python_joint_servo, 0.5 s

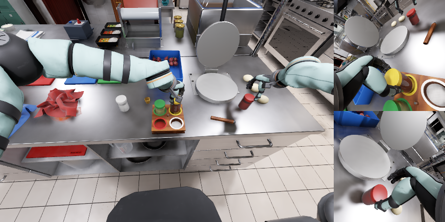R joints 62 96 -68 104 86 -49 54, 514 -441 961, -1 0 -100, 100 -8 -1, 62, tips 13 2 105, 18 76 105, 3 77 105. L joints 106 30 -95 94 -126 52 -134, 498 -90 968, 0 0 -100, -75 67 0, 40, tips 12 -12 104, 18 -66 105, 3 -65 105. Torso joints 250. Base. Head -6 46. Camera 135 -10 1368, 60 -7 -79, -10 -100 1
right.servo_j([1.089, 1.679, -1.191, 1.813, 1.492, -0.852, 0.944])
right.gripper.move(0.062)
right.move_thumb(0.013, 0.002, 0.105)
right.move_index(0.018, 0.076, 0.105)
right.move_middle(0.003, 0.077, 0.105)
left.servo_j([1.856, 0.532, -1.667, 1.648, -2.198, 0.906, -2.344])
left.gripper.move(0.040)
left.move_thumb(0.012, -0.012, 0.104)
left.move_index(0.018, -0.066, 0.105)
left.move_middle(0.003, -0.065, 0.105)
torso.move(0.250)
base.move(0.000, 0.000, 0.000)
head.move(-0.098, 0.798)

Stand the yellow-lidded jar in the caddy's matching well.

right.servo_j([1.064, 1.669, -1.197, 1.810, 1.445, -0.817, 0.960])
right.move_middle(0.004, 0.077, 0.105)
left.servo_j([1.841, 0.519, -1.674, 1.642, -2.221, 0.900, -2.326])
left.gripper.move(0.026)
left.move_thumb(0.015, -0.040, 0.096)
left.move_index(0.017, -0.048, 0.102)
left.move_middle(0.005, -0.054, 0.102)
